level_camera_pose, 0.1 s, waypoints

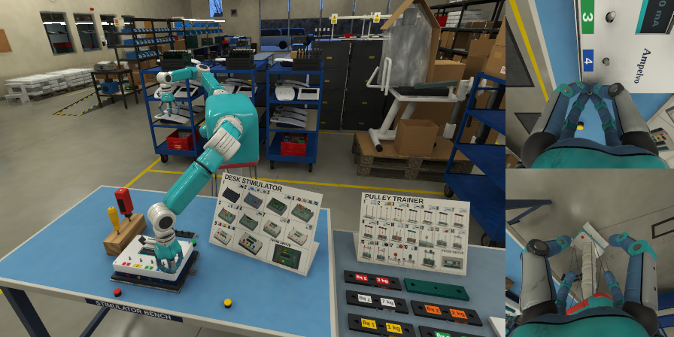R -536 478 1739, 1 100 0, 99 -1 15, 72, tips 0 -43 123, 43 0 123, 0 43 123, -43 0 123. L -289 719 681, -1 100 0, -53 0 85, 6, tips 0 9 123, 10 0 123, 0 -10 123, -9 0 123. Base. Camera 800, -1 45 89, 100 2 0
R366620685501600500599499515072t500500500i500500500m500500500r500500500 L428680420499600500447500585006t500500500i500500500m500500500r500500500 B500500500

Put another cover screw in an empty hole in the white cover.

Rt500500499i500500499m500502500 L428680420499600500447500585010t500503500i503500500m500497500r497500500 B501500501
